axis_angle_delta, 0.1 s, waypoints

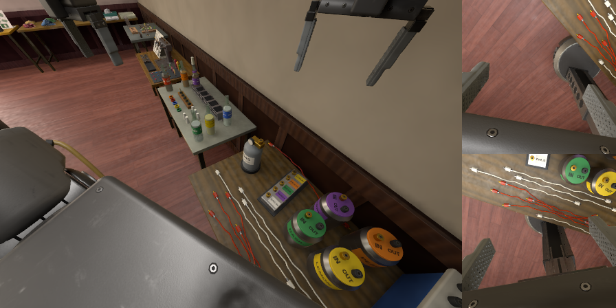R 460 11 1494, 0 0 -100, 0 -100 0, 110. L 356 536 1467, 0 0 -100, 0 -100 0, 110. Base. Camera 122 36 1609, 56 30 -77, 47 -88 0

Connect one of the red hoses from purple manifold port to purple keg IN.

right position: -0.4 0.0 0.1; rotation: 0.00 -1.00 0.00 0.2
left position: -0.3 0.0 0.1; rotation: 0.16 -0.99 -0.04 0.2
base: 4.3 0.0 0.0
